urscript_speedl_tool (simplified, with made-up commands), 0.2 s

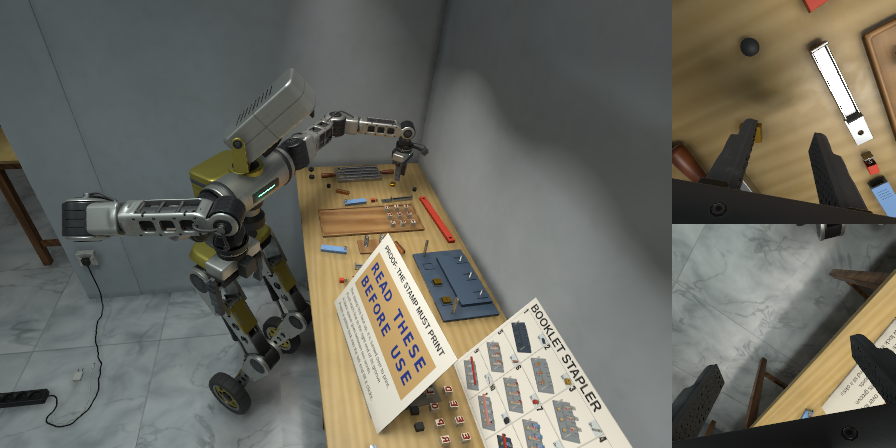R -187 685 610, 0 100 0, 53 0 85, 110. L 307 926 1501, 0 100 -1, -53 -1 -85, 46. Base. Camera 1009, 2 63 78, 100 -4 0

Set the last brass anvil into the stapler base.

right: speedl(in_tool([0.000, 0.000, 0.000, 0.00, 0.00, 0.00]), a=5)
right: rq_move(0)
left: speedl(in_tool([-0.118, -0.099, 0.044, 0.02, -0.02, -0.10]), a=5)
left: rq_move(148)
set_base([0.000, 0.000, 0.00])
